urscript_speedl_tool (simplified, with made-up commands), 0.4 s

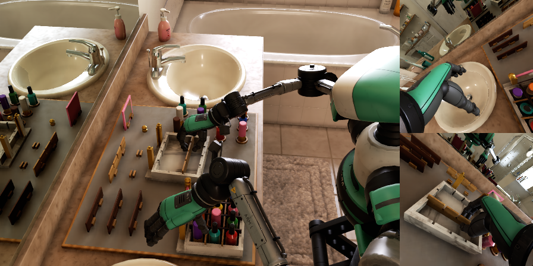R -36 912 1032, -18 98 2, -97 -18 14, 14, tips 15 32 124, 24 62 126, 6 62 125, -10 41 63, -21 39 58. L -52 766 587, 0 100 0, 100 0 5, 96, tips 15 12 123, 21 -106 124, 4 -106 125, -13 -107 122, -28 -104 102. Base. Camera 972, 0 64 77, 100 1 0

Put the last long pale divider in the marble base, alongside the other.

right: speedl(in_tool([0.015, 0.100, -0.083, 0.00, 0.00, 0.00]), a=5)
right: rq_move(203)
right: set_thumb([0.000, -0.007, 0.001])
right: set_index([0.000, 0.005, 0.000])
right: set_middle([0.000, 0.007, 0.000])
right: set_ring([0.000, 0.000, 0.002])
right: set_little([-0.001, 0.000, 0.003])
left: speedl(in_tool([0.000, 0.000, 0.000, 0.00, 0.00, 0.00]), a=5)
left: rq_move(0)
left: set_thumb([0.000, 0.000, 0.000])
left: set_index([0.000, 0.000, 0.000])
left: set_middle([0.000, 0.000, 0.000])
left: set_ring([0.000, 0.000, 0.000])
left: set_little([0.000, 0.000, 0.000])
set_base([0.000, 0.000, 0.000])
